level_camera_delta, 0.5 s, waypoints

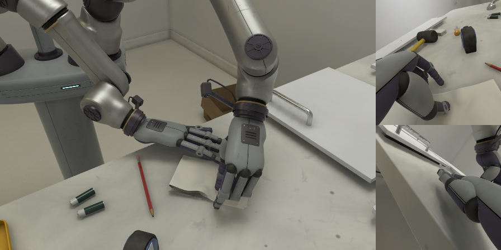R -18 524 557, 39 92 -8, 86 -40 -32, 34, tips 61 115 82, 33 159 106, 5 171 110, -22 159 107. L 45 462 400, -29 95 -11, -1 12 99, 14, tips 16 -26 137, 25 -76 138, 5 -36 99, -11 -31 88. Camera 1222, -2 60 80, 100 4 0

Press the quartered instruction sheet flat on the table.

R451507494498503503499t500500500i500500499m500500500r500501499 L499504500500500500502t497503500i500500500m500500500r500500500
